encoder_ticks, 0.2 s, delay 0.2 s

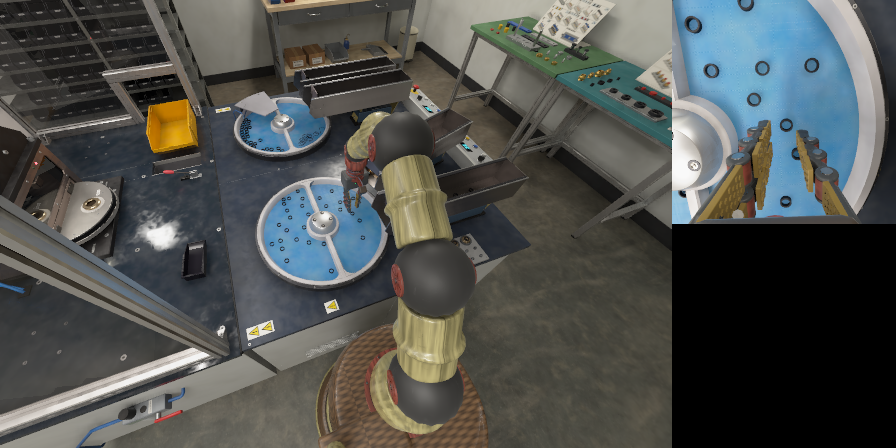R joints 12 32 30 73 0 46 -12, 679 -131 65, -1 0 -100, 0 -100 0, 28. Torso joints 263. Base. Camera 49 164 902, 55 -19 -82, -33 -94 0
2179,2417,2385,2877,2050,2568,1913,28,263,0,0,2048

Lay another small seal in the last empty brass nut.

2179,2434,2395,2872,2045,2539,1916,28,263,0,0,2048
